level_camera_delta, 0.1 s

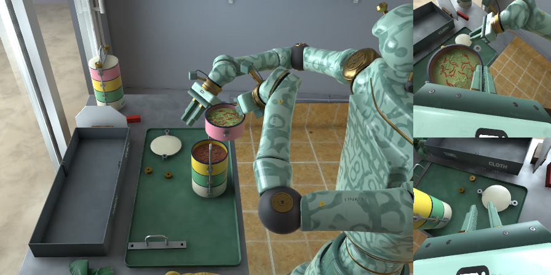R -60 777 1029, -58 71 -39, -56 -1 83, 24. L 100 616 872, -36 71 60, 86 -1 51, 4. Base. Camera 906, 0 64 77, 100 0 0

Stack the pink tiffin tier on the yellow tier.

R500500500 L501517499500500501496 B500500500
